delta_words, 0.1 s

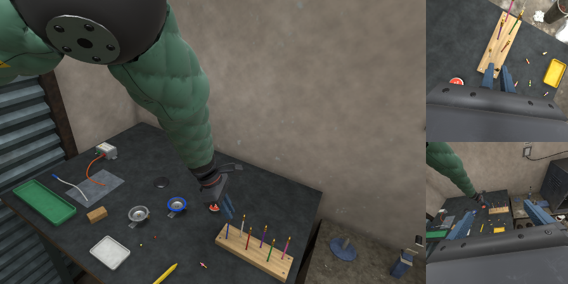R -15 167 32, 44 34 83, 89 -5 -45, 110. L 83 581 508, 48 87 -15, -32 1 -95, 15. Camera 727, 3 54 84, 100 -6 0

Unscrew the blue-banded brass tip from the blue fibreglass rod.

R left 1 tipaway 0 L right 0 cw 9 open 7
